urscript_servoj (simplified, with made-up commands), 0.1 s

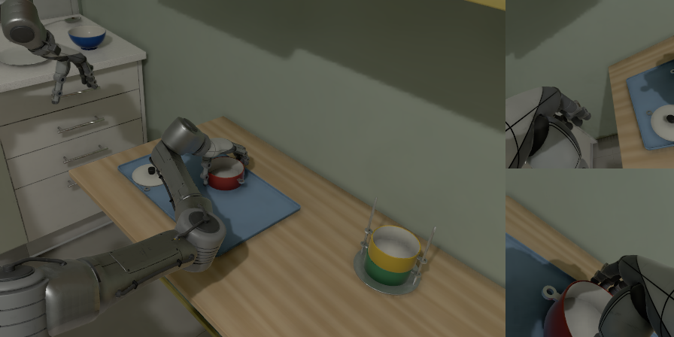R joints 67 27 -58 70 21 -81 78, 859 -147 33, 20 -9 -98, 89 -39 21, 104, tips 8 -17 129, 25 119 131, 6 119 132, -11 120 128. L joints 96 66 -66 91 -100 81 -133, 666 197 271, 0 0 -100, -100 0 0, 104, tips 9 10 133, 25 -112 135, 6 -113 135, -11 -113 131. Torso joints 593. Base. Camera -154 -698 830, 75 34 -56, 45 -89 7
right: servoj([1.1734, 0.4722, -1.0134, 1.2272, 0.3693, -1.4054, 1.3631])
right: rq_move(0)
right: set_thumb([0.008, -0.017, 0.129])
right: set_index([0.025, 0.119, 0.131])
right: set_middle([0.006, 0.119, 0.132])
right: set_ring([-0.011, 0.120, 0.128])
left: servoj([1.6812, 1.1479, -1.1436, 1.5850, -1.7415, 1.4198, -2.3129])
left: rq_move(0)
left: set_thumb([0.009, 0.010, 0.133])
left: set_index([0.025, -0.112, 0.135])
left: set_middle([0.006, -0.113, 0.135])
left: set_ring([-0.011, -0.113, 0.131])
set_torso([0.593])
set_base([0.000, 0.000, 0.0000])

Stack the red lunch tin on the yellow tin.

right: set_thumb([0.009, -0.009, 0.133])
right: set_index([0.025, 0.104, 0.135])
right: set_middle([0.006, 0.106, 0.135])
right: set_ring([-0.011, 0.105, 0.132])
